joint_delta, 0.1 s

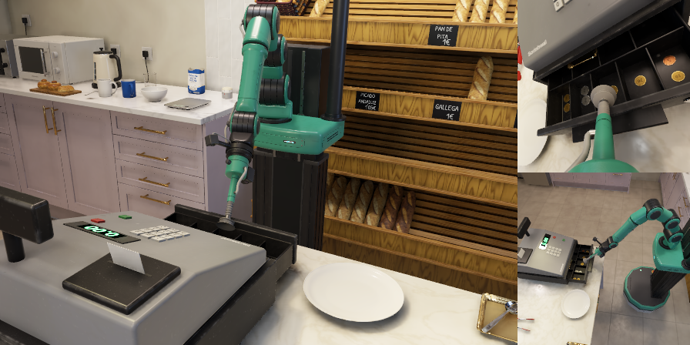R joints -17 31 13 101 -2 -12 -143, 660 190 55, 70 23 -68, -12 -90 -42, 40. Torso joints 735. Camera 1463 707 551, -82 -44 -36, -48 88 1

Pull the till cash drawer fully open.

R492459514551495486505500
